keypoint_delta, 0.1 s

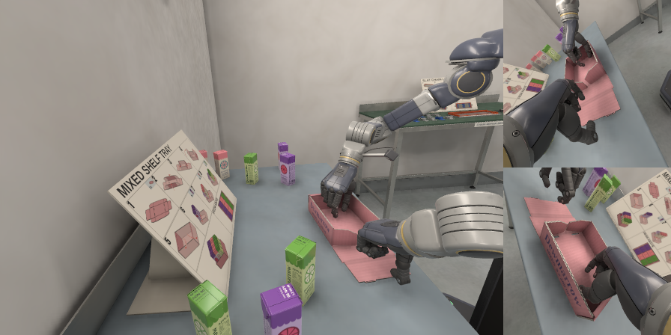R 234 396 606, 0 100 0, -76 -1 -65, 18, tips 15 24 124, 15 70 125, 7 43 74, -10 40 66, -21 39 60. L 242 381 382, -2 99 12, 22 13 -97, 30, tips 16 -15 108, 16 -77 108, 6 -43 74, -10 -40 66, -22 -39 59. Base. Camera 1293, -3 37 93, 100 7 0

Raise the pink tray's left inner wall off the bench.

R501515500506500506499501500t500499501i500499500m500500500r500500500l500500500 L499505500499499503501501494t500499498i500500499m500500500r500500500l500500500
